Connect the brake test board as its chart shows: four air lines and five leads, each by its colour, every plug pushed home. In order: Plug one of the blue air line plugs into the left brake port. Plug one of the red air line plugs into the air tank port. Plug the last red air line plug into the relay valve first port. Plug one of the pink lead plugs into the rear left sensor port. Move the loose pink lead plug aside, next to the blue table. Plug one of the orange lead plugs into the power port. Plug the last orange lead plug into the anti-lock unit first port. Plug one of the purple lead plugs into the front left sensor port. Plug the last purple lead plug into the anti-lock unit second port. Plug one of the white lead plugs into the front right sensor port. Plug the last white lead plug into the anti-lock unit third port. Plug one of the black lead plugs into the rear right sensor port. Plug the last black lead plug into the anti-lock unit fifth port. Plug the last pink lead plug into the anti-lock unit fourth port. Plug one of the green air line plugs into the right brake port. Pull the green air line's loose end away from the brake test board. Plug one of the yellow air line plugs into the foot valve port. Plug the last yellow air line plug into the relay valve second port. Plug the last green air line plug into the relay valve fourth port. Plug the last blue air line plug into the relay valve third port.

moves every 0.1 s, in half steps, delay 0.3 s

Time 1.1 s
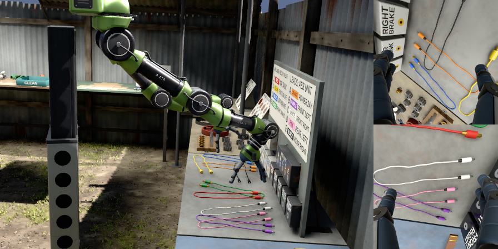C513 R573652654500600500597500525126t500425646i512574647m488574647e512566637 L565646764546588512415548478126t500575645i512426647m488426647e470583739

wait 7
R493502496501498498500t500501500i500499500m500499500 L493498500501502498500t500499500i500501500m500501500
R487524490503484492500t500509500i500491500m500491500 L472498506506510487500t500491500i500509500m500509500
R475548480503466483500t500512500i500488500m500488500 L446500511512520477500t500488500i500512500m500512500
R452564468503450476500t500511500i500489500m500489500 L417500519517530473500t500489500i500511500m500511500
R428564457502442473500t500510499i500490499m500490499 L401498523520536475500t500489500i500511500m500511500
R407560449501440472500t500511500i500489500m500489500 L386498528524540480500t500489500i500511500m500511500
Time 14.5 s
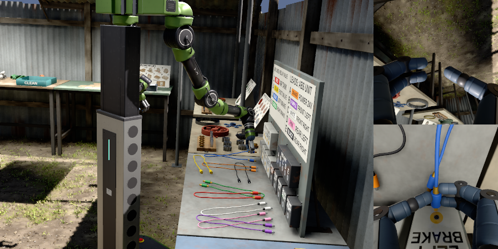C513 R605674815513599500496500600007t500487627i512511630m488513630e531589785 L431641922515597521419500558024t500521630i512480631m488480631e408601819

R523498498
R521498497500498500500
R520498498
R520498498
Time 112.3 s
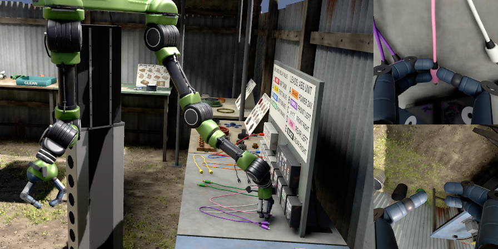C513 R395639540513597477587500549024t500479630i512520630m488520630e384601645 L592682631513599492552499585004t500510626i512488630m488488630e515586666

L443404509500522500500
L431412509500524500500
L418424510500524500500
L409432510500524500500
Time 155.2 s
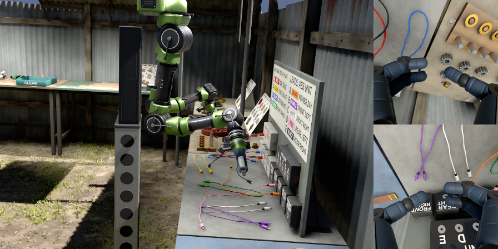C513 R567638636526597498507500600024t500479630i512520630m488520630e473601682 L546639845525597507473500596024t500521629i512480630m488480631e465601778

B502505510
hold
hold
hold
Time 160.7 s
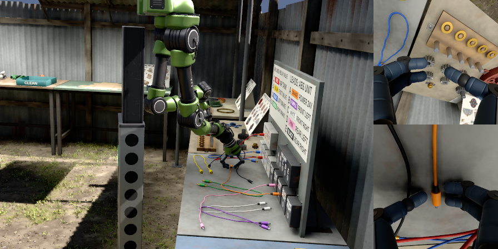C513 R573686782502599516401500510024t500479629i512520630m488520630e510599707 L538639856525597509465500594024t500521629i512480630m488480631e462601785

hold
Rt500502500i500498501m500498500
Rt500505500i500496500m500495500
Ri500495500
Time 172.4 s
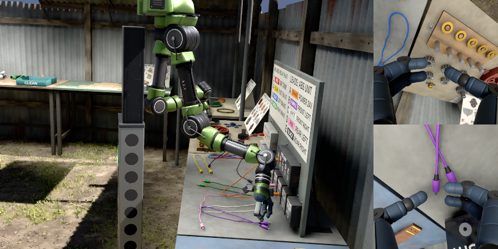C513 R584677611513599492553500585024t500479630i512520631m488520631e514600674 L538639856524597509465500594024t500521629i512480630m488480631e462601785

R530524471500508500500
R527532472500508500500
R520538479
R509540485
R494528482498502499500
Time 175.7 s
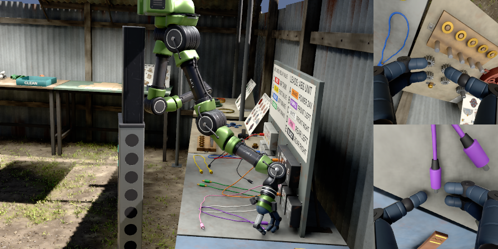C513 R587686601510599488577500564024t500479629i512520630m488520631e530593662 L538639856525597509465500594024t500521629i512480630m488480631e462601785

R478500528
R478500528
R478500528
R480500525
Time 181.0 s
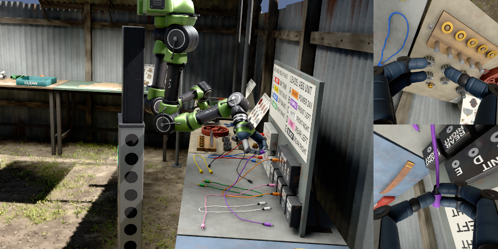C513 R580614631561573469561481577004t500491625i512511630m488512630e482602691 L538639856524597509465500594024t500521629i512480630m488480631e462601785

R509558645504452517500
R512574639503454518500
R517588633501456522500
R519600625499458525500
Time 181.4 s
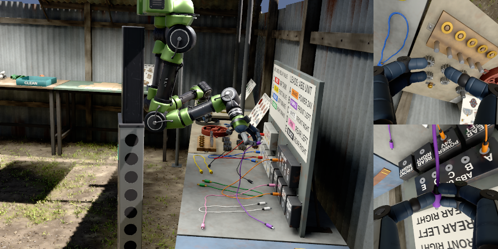C513 R580615657565575486540482590004t500491625i512511630m488512630e471599688 L538639856525597509465500594024t500521629i512480630m488480631e462601785

R522610617498464527500
R522618608497468528500
R524622597495472530500
R526622591493476531500
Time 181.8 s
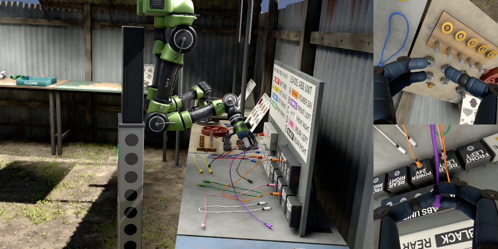C513 R583629680557582502518485597004t500491625i512511630m488512630e472600682 L538639856525597509465500594024t500521629i512480630m488480631e462601785

R528616583490480531500
R530610577488482530500
R535600569489486529500
R540588560489490529500
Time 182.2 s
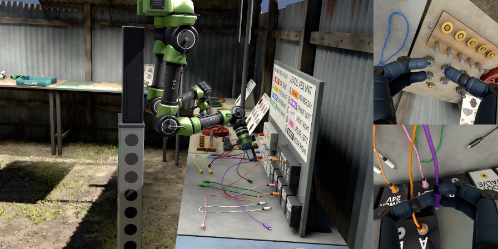C513 R587650698541591508503490599004t500491625i512511630m488512630e484602682 L538639856524597509465500594024t500521629i512480630m488480631e462601785

R548566544491496523500
R552542525491500518500
R538522512
hold
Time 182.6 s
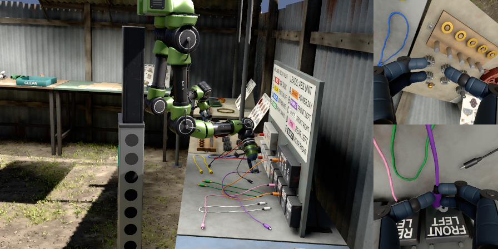C513 R593668710524597504495497600004t500491625i512511630m488512630e501602689 L538639856524597509465500594024t500521629i512480630m488480631e462601785

hold
hold
hold
hold
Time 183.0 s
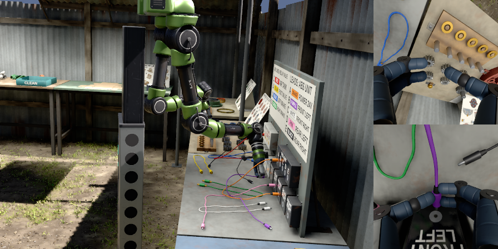C513 R600674714516599500496501600004t500491625i512511630m488512630e514600695 L539639856524597509465500594024t500521629i512480630m488480631e462601785

hold
hold
R509498496502502501500
R519496495502504504500
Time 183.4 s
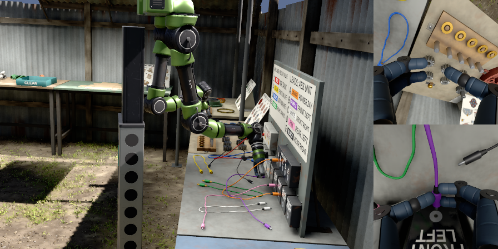C513 R600674714516599500496501600004t500491625i512511630m488512630e514600695 L538639856525597509465500594024t500521629i512480630m488480631e462601785

R524496496
R523498498
R520500498
R520498498
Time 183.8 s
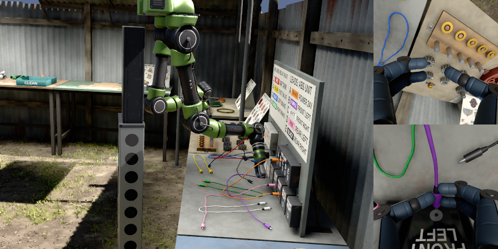C513 R601674713515599501496500600004t500491625i512511630m488512630e516600695 L538639856525597509465500594024t500521629i512480630m488480631e462601785

R517496499
R515498498
R520498498
R524496499
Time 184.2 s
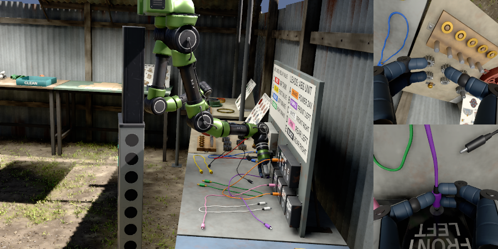C513 R606674713514599501497500600004t500491625i512511630m488512630e520599697 L538639856524597509465500594024t500521629i512480630m488480631e462601785

R525496497
R527496498
R523496498
hold
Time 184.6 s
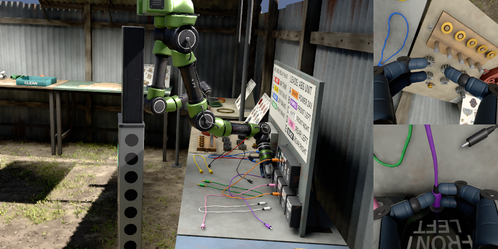C513 R607674713514599501497500600004t500491625i512512630m488512630e522598697 L538639856525596509465500594024t500521629i512480630m488480631e462601785

R517496499
R517500499
R512500500
R506500499
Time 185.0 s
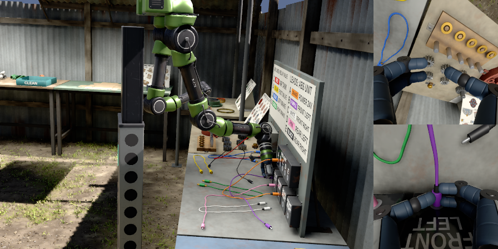C513 R609674713513599500497500600004t500491625i512512630m488512630e524597698 L538639856525596509465500594024t500521629i512480630m488480631e462601785

R500498500
R496498500
hold
hold
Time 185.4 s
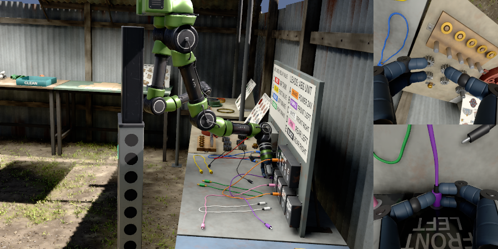C513 R609674713514599501497500600004t500491625i512512630m488512630e523598698 L538639856525596509465500594024t500521629i512480630m488480631e462601785

hold
hold
Rt500512493i500488493m500487493
Rt500503498i500496496m500495496
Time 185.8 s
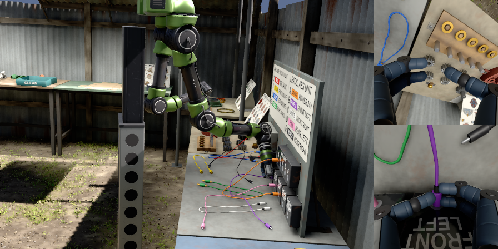C513 R608673713514599501497500600004t500491625i512512630m488512630e522598697 L539639856524597509465500594024t500521629i512480630m488480631e462601785

Rt500492503i500505500m500504499
Rt500488504i500508500m500508500
Rt500487504i500508501m500508501
Rt500492503
Rt500498501i500502501m500502501
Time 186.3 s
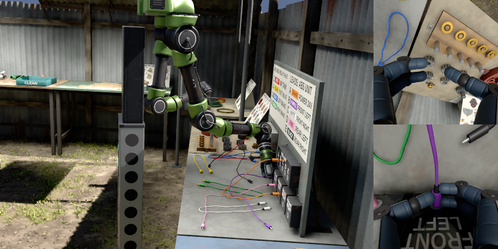C513 R608673713514599501497500600006t500489626i512513630m488513630e522598697 L538639856525597509465500594024t500521629i512480630m488480631e462601785

hold
R487490499
R469474500
R445452501
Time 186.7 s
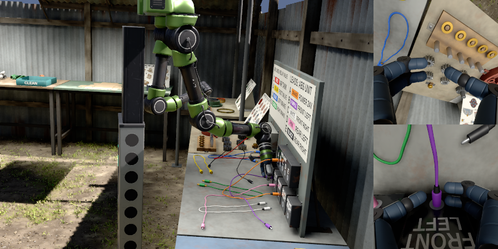C513 R608673713514599501497500600025t500478630i512520631m488521631e522598697 L538639856524597509465500594024t500521629i512480630m488480631e462601785

R428432502499500497500
R415416501500502496500
R406404500500502496500
R408400481500502496500
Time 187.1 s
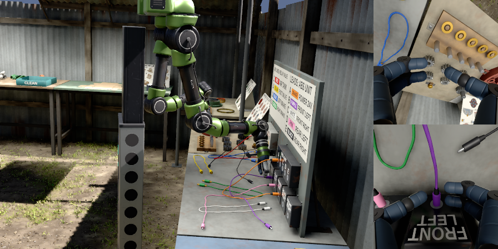C513 R603668713514599501497500600025t500479630i512520631m488520631e518599696 L538639856524597509465500594024t500521629i512480630m488480631e462601785

R415406447500500496500
R430422412500500496500
R446442382499502494500
R462460364499502494500
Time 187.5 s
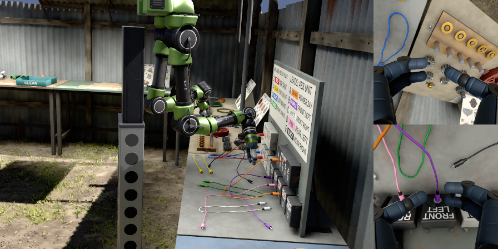C513 R588653712518598501498500600025t500479630i512520631m488520631e503602690 L538639856525597509465500594024t500521629i512480630m488480631e462601785

R473472354499502494500
R480480351499502494500
R484484351497502493500
R487488353497502493500
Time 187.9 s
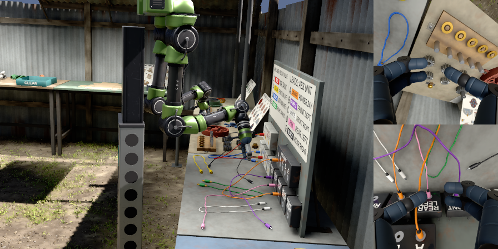C513 R579643693521598501499499600025t500479630i512520631m488520631e488602683 L538639856525597509465500594024t500521629i512480630m488480631e462601785

R487488358497500493500
R489490373499500494500
R490492395499502494500
R493496428498502496500
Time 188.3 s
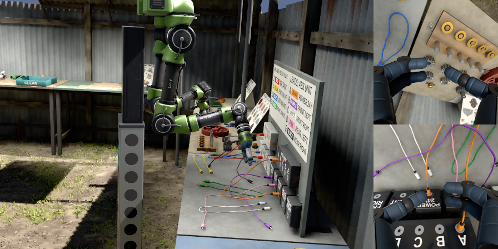C513 R577640668524597501499499600025t500479630i512520631m488520631e479601685 L538639856525597509465500594024t500521629i512480630m488480631e462601785

R496498460
hold
hold
hold
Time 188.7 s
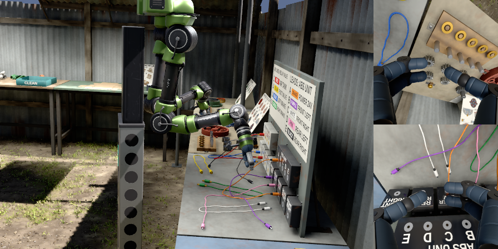C513 R575639651526596501500499600025t500479630i512520631m488520631e478601690 L538639856525597509465500594024t500521629i512480630m488480631e462601785

hold
B500498498
B500494491
B498487482
B497480471
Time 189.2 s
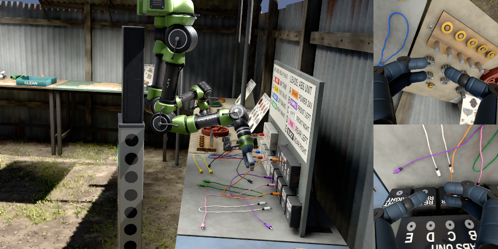C513 R575639650526596500500500600025t500479630i512520631m488520631e479601690 L538639856525597509465500594024t500521629i512480630m488480631e462601785

B496474462
B494468453
B493462445
B492457438
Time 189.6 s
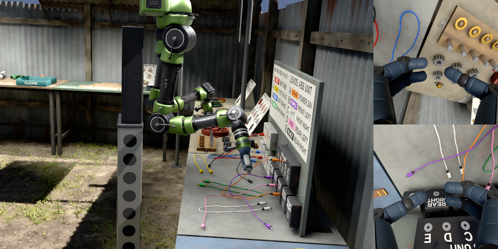C513 R570639638526596498506501600025t500479630i512520631m488520631e477601685 L546639846525597507472500596024t500521629i512480630m488480631e465601780

B491454432
B489451427
B489448422
B489446420
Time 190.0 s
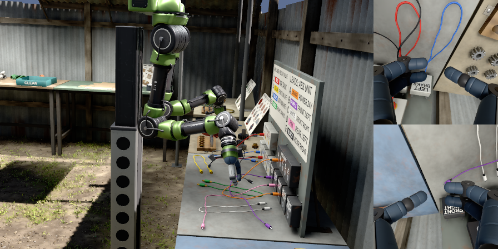C513 R551639603526596494523500597025t500479630i512520631m488520631e468601668 L563639813526597503488500599024t500521629i512480630m488480631e471601763

B489445419
B488445418
B488446419
B489447422
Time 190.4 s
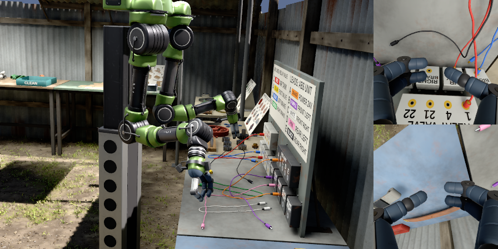C513 R516639564524596488545500589025t500479630i512520631m488520631e450601647 L576639765526597497512500599024t500521629i512480630m488480631e476601739

B490449425
B490453430
B491457436
B493461443
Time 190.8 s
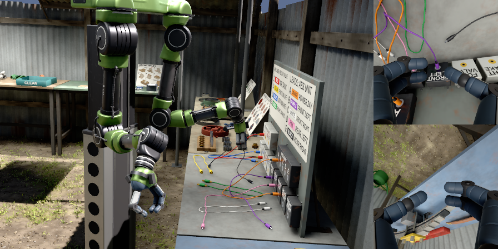C513 R471639534520596483565500576025t500479630i512520631m488520631e427601629 L578639714525597491535500594024t500521629i512480630m488480631e474601713

R501496506 B494466450
B495472458
B496479468
B498485478
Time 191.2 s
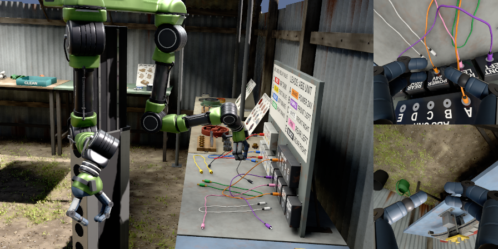C513 R432639518517596480578500563025t500479630i512520631m488520631e406601620 L570638675523597487552500586024t500521629i512480630m488480631e468601692

B499492488
hold
hold
hold
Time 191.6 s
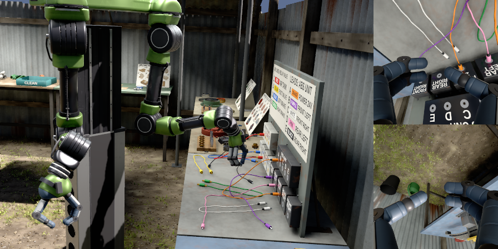C513 R413639513515596478583500556025t500479630i512520631m488520631e395601616 L564638658521597485559500581024t500521629i512480630m488480631e464601682

hold
hold
hold
L506510483500506500500
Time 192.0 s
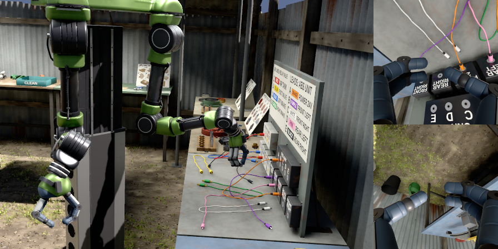C513 R414639513514596478583500555025t500479630i512520631m488520631e394601616 L565639658521597485559500581024t500521629i512480630m488480631e463601682

L520526463502514501500
L536544438502524504500
L546558418504530505500
L553566403504534505500
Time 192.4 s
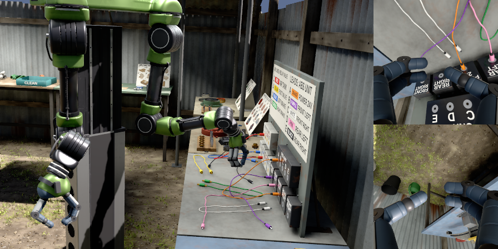C513 R413639513515596478583500555025t500479630i512520631m488520631e394601616 L565640656521597484560500580024t500521629i512480630m488480631e464601682

L554570397505536503500
L552570398505538503500
L548568403505536503500
L547566409503534502500
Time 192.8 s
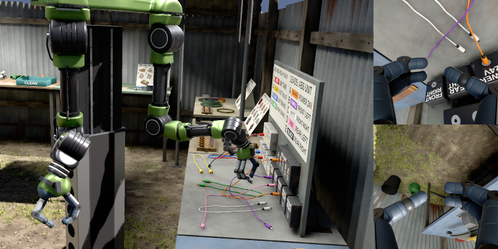C513 R413639513515596478583500555025t500479630i512520631m488520631e394601616 L573650642515598484573500568024t500521629i512480630m488480631e473603679

L544566417503532502500
L539566425503530502500
L533564436503528502500
L524560454502520501500
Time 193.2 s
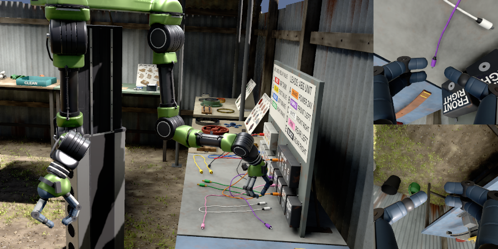C513 R413639513515596478583500555025t500479630i512520631m488520631e394601616 L582662625510598485586499551024t500521629i512480630m488480631e486602671

L515554472500512500500
L506536487
hold
hold
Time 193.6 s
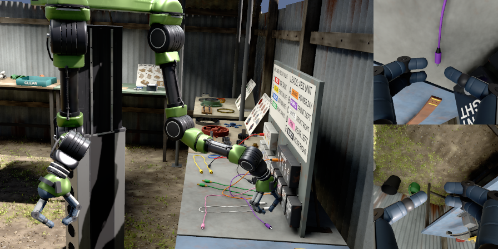C513 R414639513515596478583500555025t500479630i512520631m488520631e394601616 L587673615506599486593500538024t500521629i512480630m488480631e497600664

hold
hold
hold
L501498503
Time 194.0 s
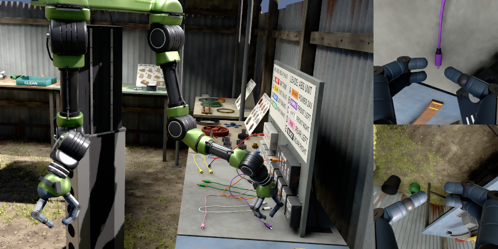C513 R413639513515596478583500555025t500479630i512520631m488520631e394601616 L588677614506599485593500536024t500521629i512480630m488480631e499600662

L502498501
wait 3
L502518504
L504540505
L504554505
